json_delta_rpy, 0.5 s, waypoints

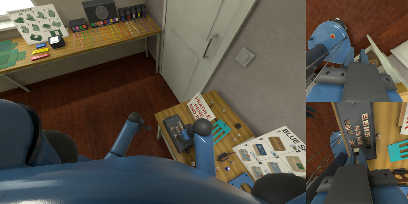R 313 -132 876, 7 14 -99, 53 -84 -8, 13. L 356 167 697, 0 0 -100, 93 -36 0, 20. Base. Camera 97 12 1586, 50 9 -86, 17 -98 0

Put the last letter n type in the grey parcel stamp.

{"right": {"position": {"x": -4.9, "y": 18.5, "z": -16.3}, "rotation": {"roll": 0.5, "pitch": 0.0, "yaw": 1.4}, "grip": 0.12}, "left": {"position": {"x": 0.1, "y": -0.1, "z": 0.0}}, "base": {"forward": 0.0, "left": -0.1, "turn_left": 0.0}}
